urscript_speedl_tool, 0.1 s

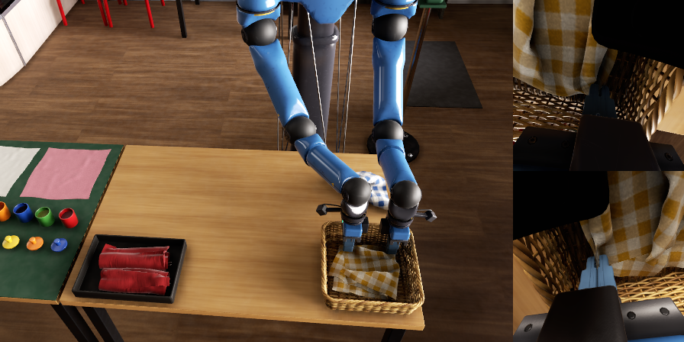R 236 1121 770, -1 100 -9, -10 -9 -99, 5. L 363 1122 757, -1 100 -9, 9 9 99, 2. Base. Camera 1156, -2 72 70, 100 3 0

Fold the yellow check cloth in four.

speedl(in_tool([0.000, 0.000, 0.000, 0.00, 0.00, 0.00]), a=5) # right
rq_move(255) # right
speedl(in_tool([0.000, 0.000, 0.000, 0.00, 0.00, 0.00]), a=5) # left
rq_move(240) # left
set_base([0.000, 0.000, 0.00])
